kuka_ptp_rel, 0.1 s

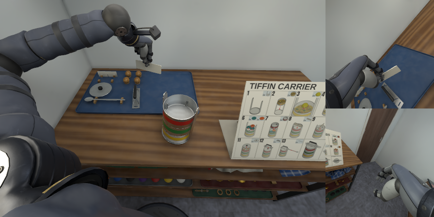R joints -43 48 113 129 86 -101 21, 208 -550 323, 35 -1 -94, 80 -52 30, 26, tips 15 26 124, 24 67 125, 6 67 125, -10 40 66, -21 39 59. L joints 103 74 -90 114 67 -73 52, 542 356 232, 8 0 -100, -98 -16 -8, 0, tips 15 -42 123, 23 -52 126, 7 -52 124, -10 -42 56, -22 -42 51. Torso joints 624. Head 30 49. Camera 118 39 543, 57 33 -75, 50 -87 0

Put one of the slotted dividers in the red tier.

R: PTP_REL {A1 0.06, A2 -0.17, A3 -0.09, A4 0.10, A5 -0.02, A6 0.07, A7 -0.07}
L: PTP_REL {A1 1.48, A2 -1.61, A3 0.22, A4 1.84, A5 0.64, A6 -1.36, A7 1.93}
SET_torso({t1 0.9})
